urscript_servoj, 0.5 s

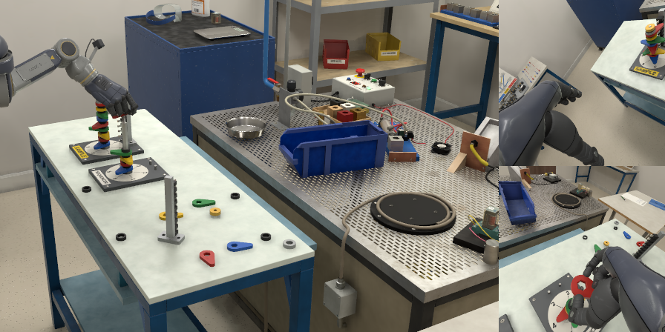R joints -24 65 66 75 -93 -77 90, 547 -434 195, 34 -22 -91, -55 -84 0, 19, tips 17 23 107, 17 69 108, 6 45 65, -10 42 58, -22 41 52. L joints 7 105 -81 89 -112 94 -100, 492 -49 342, 0 0 -100, -100 0 0, 96, tips 15 12 123, 21 -106 124, 4 -106 125, -13 -107 122, -28 -104 102. Torso joints 648. Base. Camera -1335 -691 886, 91 -5 -41, -5 -100 2
servoj([-0.4258, 1.1369, 1.1586, 1.3025, -1.6306, -1.3489, 1.5688]) # right
rq_move(204) # right
set_thumb([0.017, 0.023, 0.107]) # right
set_index([0.017, 0.069, 0.108]) # right
set_middle([0.006, 0.045, 0.065]) # right
set_ring([-0.010, 0.042, 0.058]) # right
set_little([-0.022, 0.041, 0.052]) # right
servoj([0.1155, 1.8390, -1.4093, 1.5501, -1.9481, 1.6454, -1.7410]) # left
rq_move(0) # left
set_thumb([0.015, 0.012, 0.123]) # left
set_index([0.021, -0.106, 0.124]) # left
set_middle([0.004, -0.106, 0.125]) # left
set_ring([-0.013, -0.107, 0.122]) # left
set_little([-0.028, -0.104, 0.102]) # left
set_torso([0.648])
set_base([0.000, 0.000, 0.0000])

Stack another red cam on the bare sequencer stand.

servoj([-0.4468, 1.0899, 1.2033, 1.3108, -1.6021, -1.2936, 1.5785]) # right
rq_move(214) # right
set_thumb([0.016, 0.025, 0.106]) # right
set_index([0.018, 0.065, 0.107]) # right
set_ring([-0.011, 0.042, 0.059]) # right
set_little([-0.021, 0.041, 0.053]) # right
set_base([0.000, 0.000, 0.0001])
